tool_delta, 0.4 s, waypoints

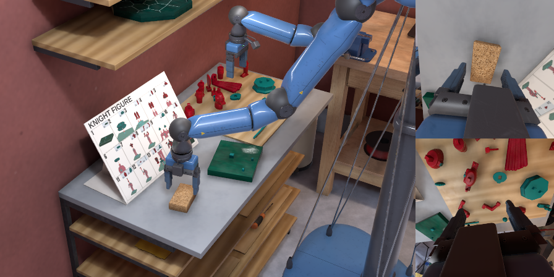R 119 1125 2107, 0 100 0, 51 0 86, 94. L -76 1250 1529, 0 100 0, -95 0 31, 82. Base. Camera 2170, 0 57 82, 100 -1 0

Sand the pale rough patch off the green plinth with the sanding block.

R500500500 L502496543500500499500 B500500500
